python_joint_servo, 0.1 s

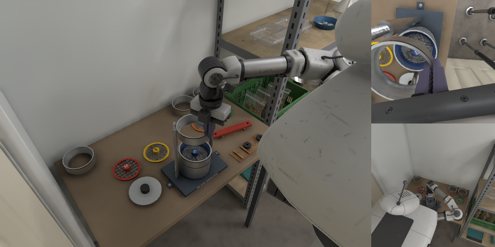R joints 77 106 -72 137 -66 91 -46, 543 -22 218, -1 0 -100, -95 -32 1, 3. Torso joints 676. Base. Camera 120 394 809, 58 -44 -68, -62 -79 -2
arm.servo_j([1.337, 1.843, -1.254, 2.387, -1.147, 1.585, -0.803])
arm.gripper.move(0.003)
torso.move(0.676)
base.move(0.000, 0.000, 0.000)

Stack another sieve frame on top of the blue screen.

arm.servo_j([1.349, 1.808, -1.331, 2.448, -1.225, 1.539, -0.777])
arm.gripper.move(0.000)
